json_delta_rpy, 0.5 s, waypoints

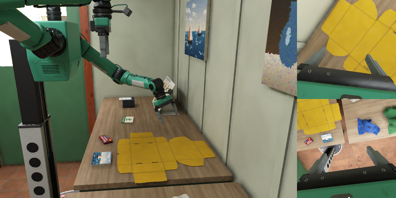R 351 -458 600, 0 0 -100, 0 -100 0, 110. L 676 -39 181, 36 -22 -91, -84 -49 -22, 110. Base. Camera 433 -1350 668, 9 96 -27, 100 -9 -1

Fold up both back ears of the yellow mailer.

{"right": {"position": {"x": 0.9, "y": -0.4, "z": -0.4}, "rotation": {"roll": 0.0, "pitch": 0.1, "yaw": 0.0}}, "left": {"position": {"x": -23.6, "y": 47.2, "z": -54.2}, "rotation": {"roll": 1.1, "pitch": 18.3, "yaw": 38.4}}, "base": {"forward": 0.0, "left": 0.1, "turn_left": 0.0}}
